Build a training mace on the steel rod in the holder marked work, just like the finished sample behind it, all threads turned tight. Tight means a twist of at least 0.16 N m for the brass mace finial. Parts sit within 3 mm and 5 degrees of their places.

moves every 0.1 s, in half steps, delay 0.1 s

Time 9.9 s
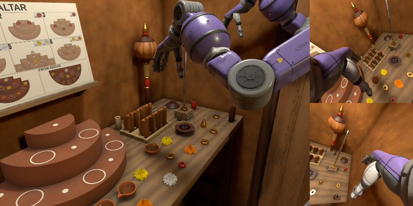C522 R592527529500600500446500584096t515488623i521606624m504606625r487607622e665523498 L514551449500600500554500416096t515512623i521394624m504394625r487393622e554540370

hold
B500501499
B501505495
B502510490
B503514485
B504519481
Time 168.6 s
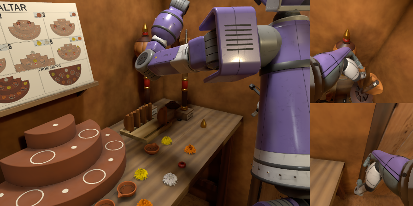C522 R629624510474591531577500564030t516516607i516578608m506543574r490540566e693568459 L528530546546568557585485449002t516465624i516442626m507455563r490458556e497548463

hold
hold
L510500504496500507500
L519498506495502514500e510478515
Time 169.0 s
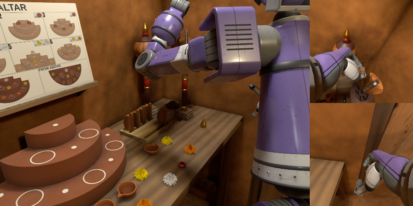C522 R629624510474591531577500564030t516516607i516578608m506543574r490540566e693568459 L529531546546568557585485449002t516465624i516442626m507455563r490458556e497548463

L524496509495508517500
L520498511495514514500
L515500511496526510500
L506500511499536504500
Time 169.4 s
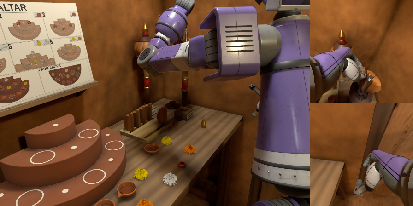C522 R629624510474591531577500563030t516516607i516578608m506543574r490540566e693568458 L533531547541575551583492445002t516465624i516442626m507455563r490458556e499544466

L503500511500538500500
L503500511501538499500
L506500511501540499500
L506500511500540500500
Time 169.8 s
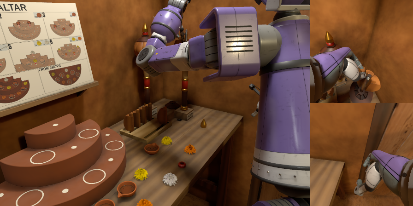C522 R629624510474591531577500564030t516516607i516578608m506543574r490540566e693568458 L534531549552576539566493425002t516466624i516442626m507455563r490458556e497544464

L507500510500540500500
L507500510500540500500
L507500510501538499500
L509500508501538499500
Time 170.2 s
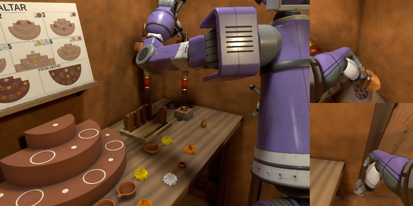C522 R629624510474591531577500564030t516516607i516578608m506543574r490540566e693568458 L536531551561576521541492409002t516466624i516442626m507455563r490458556e498543465

L510500507500536500500t500485495i503517493r499499499
L509500505500530500500
L506500503500518500500
hold
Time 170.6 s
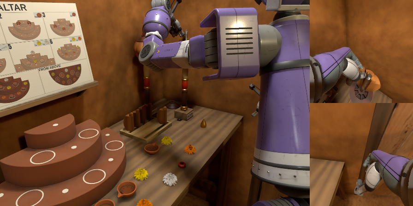C522 R629624510474591531577500563030t516516607i516578608m506543574r490540566e693568458 L538531552565576506517493402002t516466624i516443625m507455563r489457555e500541468

hold
Lt500489497i502512496
Lt500496499i501504499
Lt500501500i500499500
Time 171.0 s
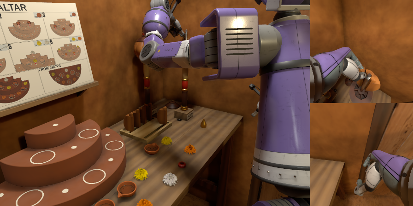C522 R629624510474591531577500564030t516516607i516578608m506543574r490540566e693568458 L539531552565576504514493401003t516466624i516442625m507455563r489457555e501540468

Li500499500
Lt500502500i500498500
Lt500502500
Lt500503500i499497500
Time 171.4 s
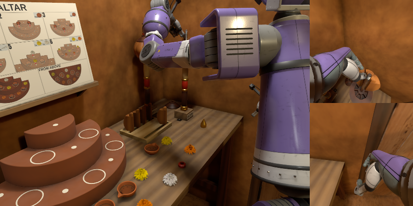C522 R629624510474591531577500564030t516516607i516578608m506543574r490540566e693568458 L539531552565576504514493401006t516468624i516440626m507455563r489457555e501540468

Lt500501500i499497500m500500502r500502503
Li499497500m500499504r500501505
Lm500501504r501501505
L500498500m499501503r501501506
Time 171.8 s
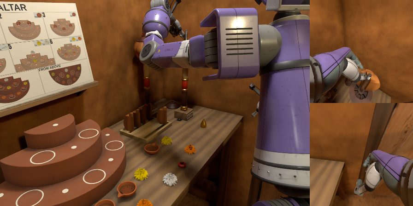C522 R629624510474591531577500564030t516516607i516578608m506543574r490540566e693568458 L538531552565576504514493401010t515470624i515436626m507455567r489458560e501540468

L500490503m499500502
L500482503m500500502r500501504
L500478503m500500502
L500480506m500500502
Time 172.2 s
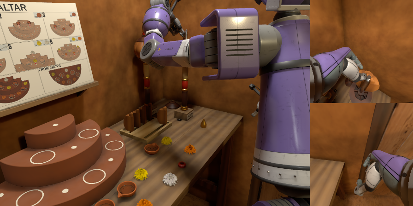C522 R629624510474591531577500563030t516516607i516578608m506543574r490540566e693568458 L538528552565576504514493401009t515470624i515436626m506456569r490459565e501539469

L499490521m500500502r500500501
L500500533m500500502
L499508527m500500502
L500512511m500500502
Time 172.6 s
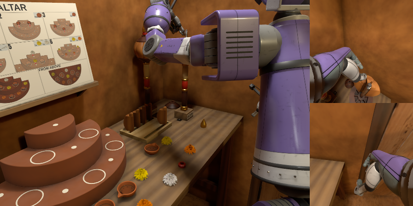C522 R629624510474591531577500563030t516516607i516578608m506543574r490540566e693568458 L538527557565576503514492401009t515470624i515436626m507456571r490459566e505535472

L500516497m500500502
L503514491
L503510491m500500502
L503510491
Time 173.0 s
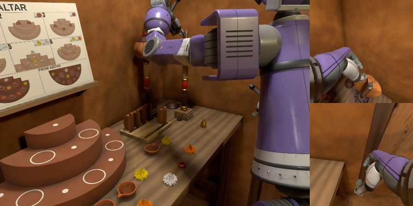C522 R629624510474591531577500564030t516516607i516578608m506543574r490540566e693568458 L539529556565576504514493401009t515470624i515436626m507456573r490459566e504537471

L503506494
Lt499501500
L500500500
hold
L497498500t500502500i500498500
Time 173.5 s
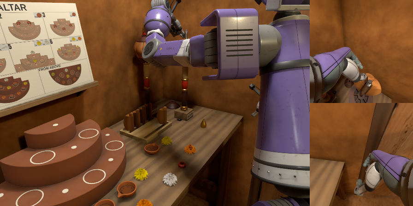C522 R629624510474591531577500564030t516516607i516578608m506543574r490540566e693568458 L539530555565576504514493401009t515470624i515436626m507456574r490459566e503538470

L486482498t500505500i500496500
L471464492
L457460473500494500500t500503500
L450474454500488500500
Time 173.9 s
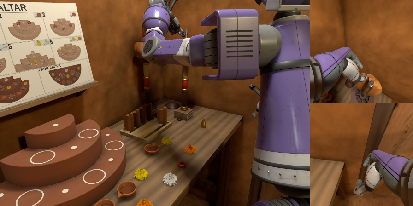C522 R629624510474591531577500564030t516516607i516578608m506543574r490540566e693568458 L536527555565576504514493401015t515474624i515433626m507456575r490459566e503536470

L460508432503482500500e440538441
L473546417503478500500e431564419
L482570411503474500500
L483576413501474501500
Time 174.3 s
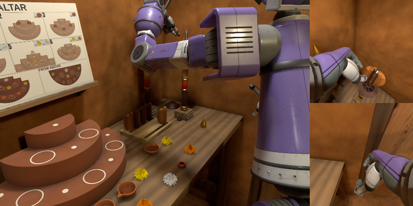C522 R629624510474591531577500564030t516516607i516578608m506543574r490540566e693568458 L528528542564576513527494404016t515475624i515432626m507456575r490459566e491542459

L482578417501474501500
L480584421500474500500
L479590429500474500500
L478592436500474500500
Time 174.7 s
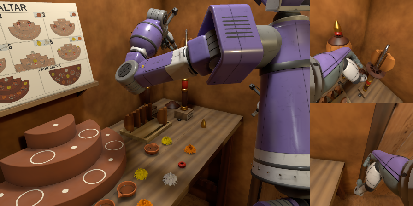C522 R629624510474591531577500564030t516516607i516578608m506543574r490540566e693568459 L523544525559576527546496411016t515475624i515432626m507456575r490459566e480554436

L478592444501474501500
L477598448500472503500e495526403
L474602454500472503500e511538418
L472606463499472501500
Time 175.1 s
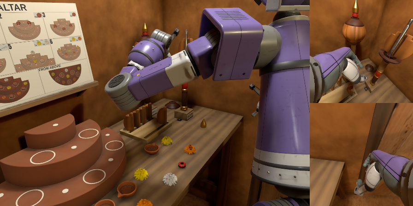C522 R629624510474591531577500564030t516516607i516578608m506543574r490540566e693568458 L517566512551576541564498423016t515475624i515432626m507456575r490459566e477561410

L471610475499472501500
L470608488500472503500
L479606499500478503500
L489602506500486503500
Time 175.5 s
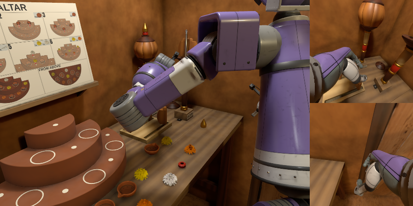C522 R629624510474591531577500564030t516516607i516578608m506543574r490540566e693568459 L511588508541576550578499438016t515475624i515432626m507456575r490459566e485574400

L497584509e534536490
L502564507500498500500e522522494
L502536504
hold
